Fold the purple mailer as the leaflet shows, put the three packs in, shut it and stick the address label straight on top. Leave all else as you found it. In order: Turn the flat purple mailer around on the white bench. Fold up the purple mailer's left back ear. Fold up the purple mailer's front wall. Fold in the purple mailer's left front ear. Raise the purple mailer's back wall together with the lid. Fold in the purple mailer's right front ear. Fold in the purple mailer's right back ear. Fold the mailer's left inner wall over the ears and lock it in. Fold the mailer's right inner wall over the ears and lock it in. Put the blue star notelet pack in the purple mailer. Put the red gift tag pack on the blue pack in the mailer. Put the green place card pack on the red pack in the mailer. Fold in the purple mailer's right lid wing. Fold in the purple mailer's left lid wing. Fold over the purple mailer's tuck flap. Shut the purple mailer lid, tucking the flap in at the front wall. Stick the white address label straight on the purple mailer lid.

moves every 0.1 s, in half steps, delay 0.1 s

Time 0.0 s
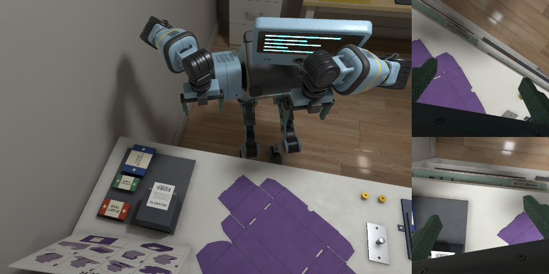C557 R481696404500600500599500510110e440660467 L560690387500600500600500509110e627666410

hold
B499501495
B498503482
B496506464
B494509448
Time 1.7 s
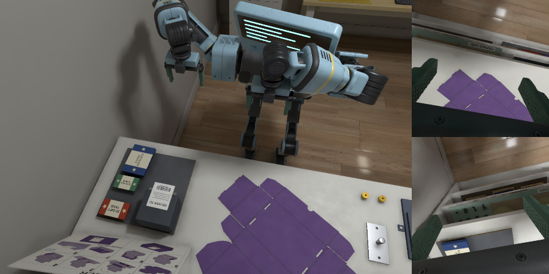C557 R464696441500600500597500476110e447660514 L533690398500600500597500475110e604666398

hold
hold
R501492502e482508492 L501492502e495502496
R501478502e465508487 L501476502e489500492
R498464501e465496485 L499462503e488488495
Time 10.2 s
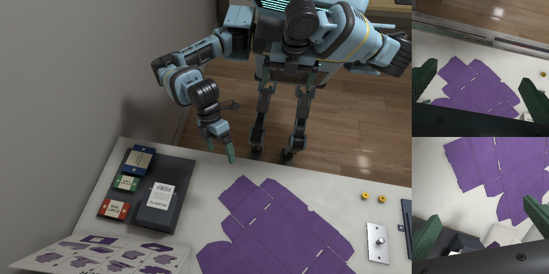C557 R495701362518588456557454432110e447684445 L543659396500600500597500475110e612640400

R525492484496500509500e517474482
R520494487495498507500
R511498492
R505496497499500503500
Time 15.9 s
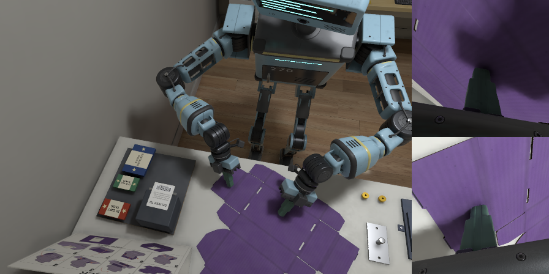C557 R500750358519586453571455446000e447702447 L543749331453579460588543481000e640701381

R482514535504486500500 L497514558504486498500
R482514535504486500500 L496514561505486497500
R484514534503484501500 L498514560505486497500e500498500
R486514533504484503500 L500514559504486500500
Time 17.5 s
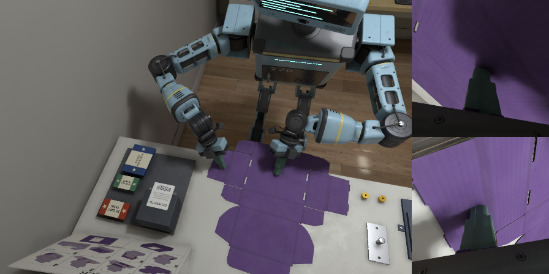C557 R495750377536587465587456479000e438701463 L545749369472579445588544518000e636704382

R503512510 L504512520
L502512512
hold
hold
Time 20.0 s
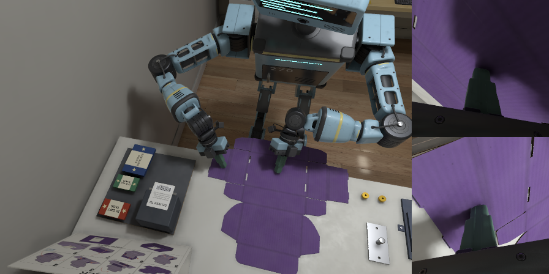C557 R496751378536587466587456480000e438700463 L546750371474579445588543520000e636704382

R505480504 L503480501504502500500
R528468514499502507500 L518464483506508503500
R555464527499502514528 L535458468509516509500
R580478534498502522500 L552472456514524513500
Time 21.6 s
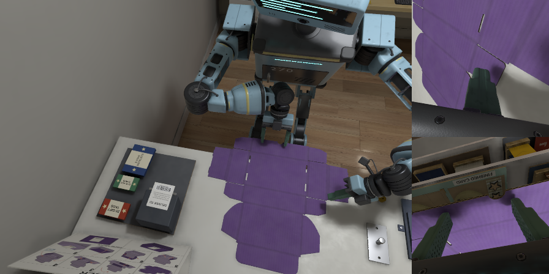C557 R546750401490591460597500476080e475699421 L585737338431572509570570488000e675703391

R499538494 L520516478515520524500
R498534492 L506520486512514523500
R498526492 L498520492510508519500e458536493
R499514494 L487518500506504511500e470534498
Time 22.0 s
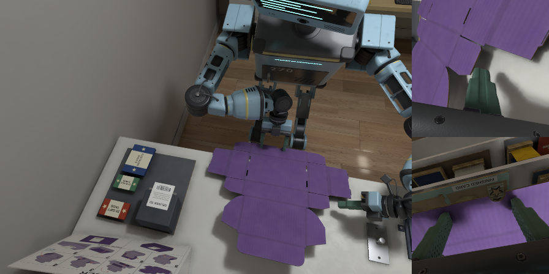C557 R546758400490591460597500476080e475703422 L591740333423557527556582486000e665707388

R499506498 L472518508504502503500
L454516511
R500500500 L440520514
R500490500 L448520512
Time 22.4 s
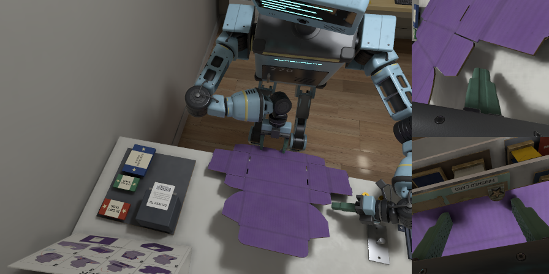C557 R546760399490591460597500476080e474704423 L585743334421552531551585487000e660713388

R501480502 L464514508
R501472502 L482506505
R501466502
R498454501 L500500500
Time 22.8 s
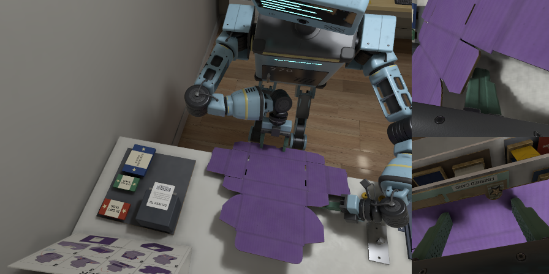C557 R546757399491591460597500476080e474702422 L576746336421553531551585487000e656715387

R494446494503500501507
R484448466509500500500
R473460437519500497517
R466474420524500494500
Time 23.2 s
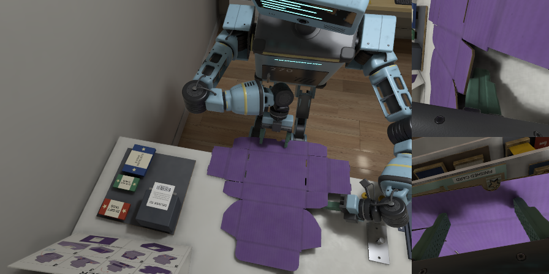C557 R545746397491592463597500476087e473696422 L576746336421553531551585487000e656715387

R465488414526498493507
R465500414528500494500
R468510420527500495500
R478524442521500498500
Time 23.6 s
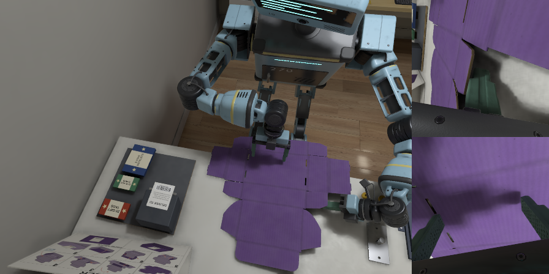C557 R537743379496598482597500476104e471693423 L576746336421553531551585487000e656715387

R486536466513500500500
R495542487505500502500
R498540496
R500534500
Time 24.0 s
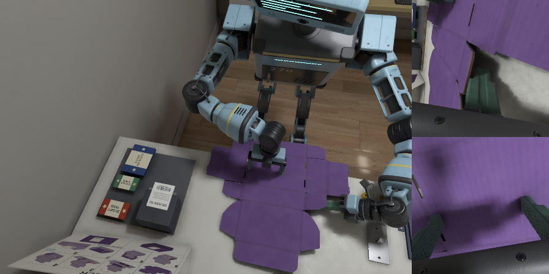C557 R534749371497600494597501476104e475696421 L576746336421553531551585487000e656715387

R500530500
R498530501
L499502498500500500500
hold
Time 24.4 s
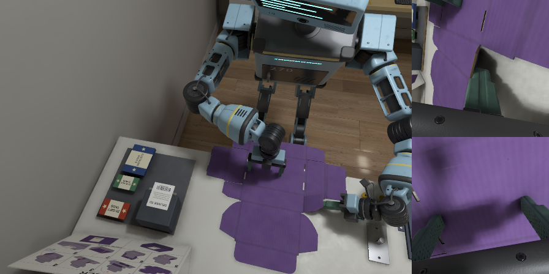C557 R534751371497600493597501476104e475697421 L577746336421553531551585487000e656715387

hold
hold
hold
L499504494
hold
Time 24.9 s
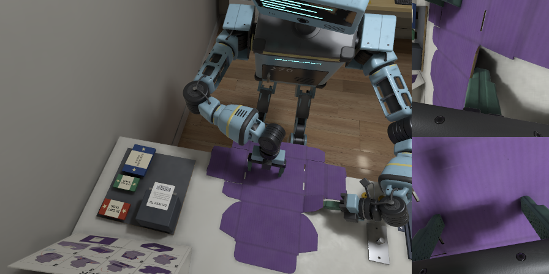C557 R534751371497600493597501476104e475697421 L577746336421553531551585487000e656715387

hold
hold
L488494502498498496500
L474486507495494491500
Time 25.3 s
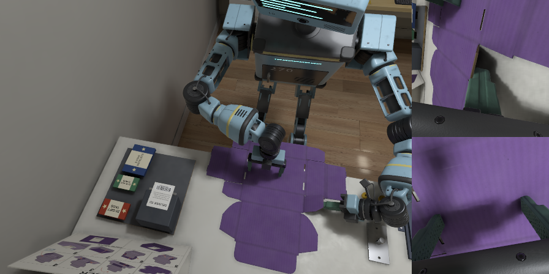C557 R534751371497600493597501476104e475697421 L576746336421553530552585487000e656715387

L459480513490492485500
L449480514487490480500
L440492514485488476500
L439508513484488475500
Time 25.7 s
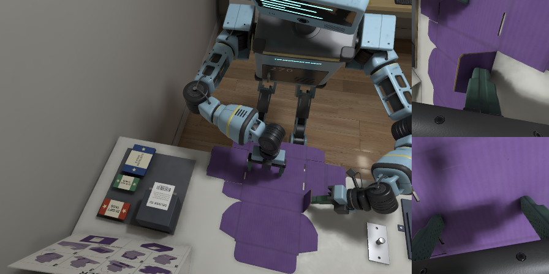C557 R534751371497600493597501476104e475697421 L567742339427565520563576484000e658712387

L448524510483488473500
L462534505482490475500
L476536502485492481500
L487532500490494485500
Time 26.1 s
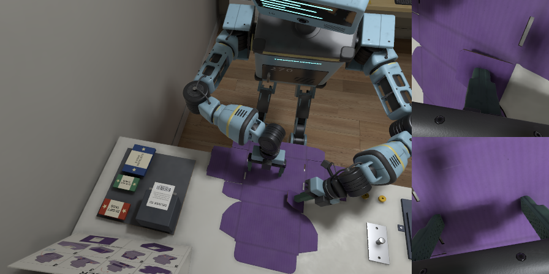C557 R534751371497600493597501476104e475697421 L557747342439579505577561481000e654708385

L493520499495498491500
L496512497498500496500
L501498497497498495500
L510480497494496492500
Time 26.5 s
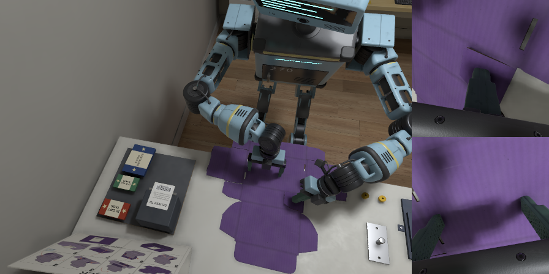C557 R534751371497600493597501476104e475697421 L557749342444583500581555480000e652707384

L533456503487494489500e533458498
L555444514483494484500
R498530501 L564454543482492483500
L560474570482492483500
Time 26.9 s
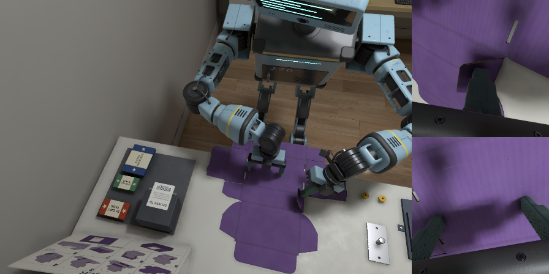C557 R534751371497600493597501476104e475697421 L565739344452587489587545479000e659699384

L546490586482494483500
L532498594483496482500
L520504601484498479500
L512508603486498478500
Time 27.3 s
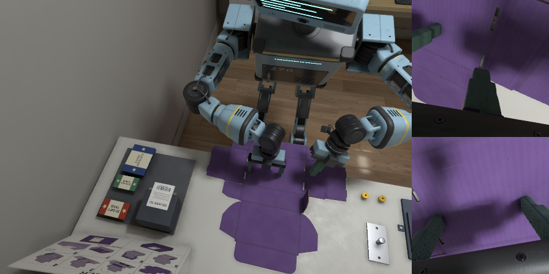C557 R534751371497600493597501476104e475697421 L574737364464590474593530477000e670694388

L504510605486498478500e459484483
L498514601485498476500
L489522599484500475500
L480530595486500474500
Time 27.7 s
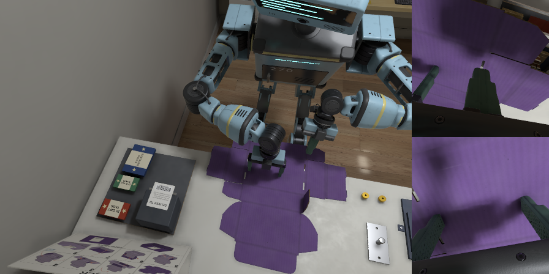C557 R534751371497600493597501476104e475698421 L575739387480591463596511476000e663691385

L469536587486500474500e351490480
L465536578487500475500e342466494
L471530556490500481500e372454503
L482520535495498487500e409464513
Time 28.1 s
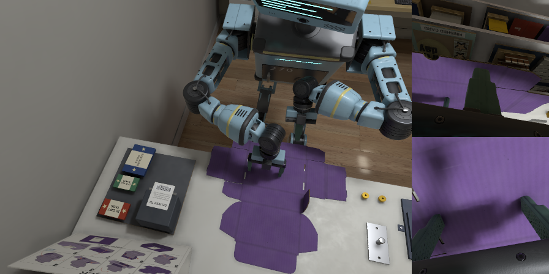C557 R534751371497600493597501476104e475697421 L569746405496588453597491476000e633688380

L492512515498498492500e457482505
L497504504501500497500
hold
hold
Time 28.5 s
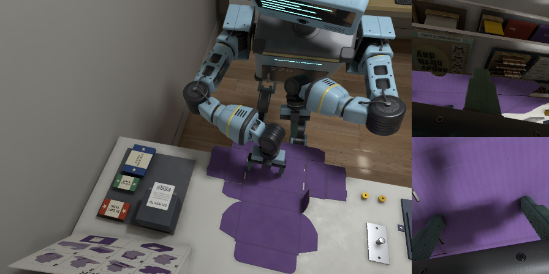C557 R534751371497600493597501476104e475698421 L568748409501587451596486477000e621684382

L499516494496500502500e494488501
L498534488490502503500e479486507
L498558471484502504500e480504504
L498568458480504504500e485526501
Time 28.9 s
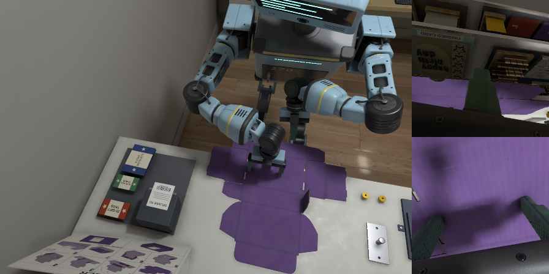C557 R534751371497600493597501476104e475697421 L568753407499585447596486477000e619682382

L497542456482504505500
L495500462488502504500
L497466474
L497446481499500503500
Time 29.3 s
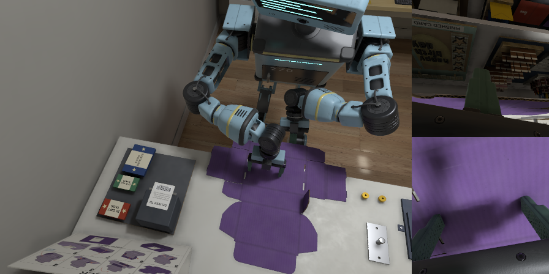C557 R534751370497600493597501475104e475698421 L567759400496578438596486477000e618684383

L494440480501500511500
L493438474503500519500
L493444470507500526500
L492450464510500531500
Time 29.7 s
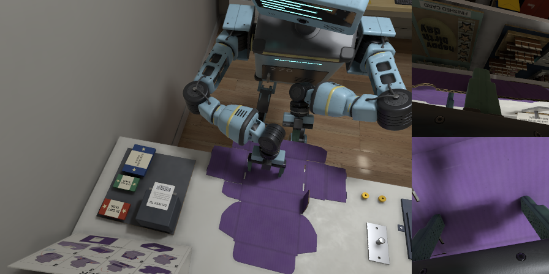C557 R534751370497600493597501475104e475698421 L566747396489579439597496476000e625677382

L492462455513500532500e604508499
L489472445514500534500
L486490440512500530500
L487500441511500524500
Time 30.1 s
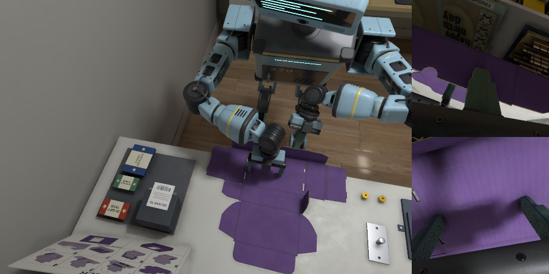C557 R534751370497600493597501475104e475698421 L564740387470579447595521477000e645677381

L490512451509502516500
L492518459506502511500
L494520467506500508500
L494516472506500506500
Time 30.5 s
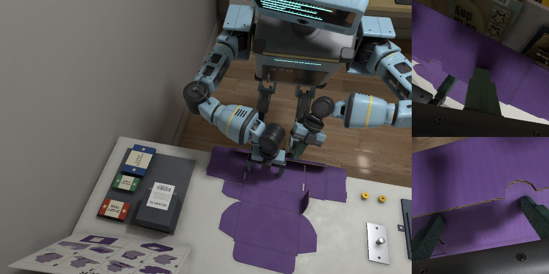C557 R534751370497600493597501475104e475698421 L562742379461579452592532477000e655681383

L496510480
hold
hold
L499502489
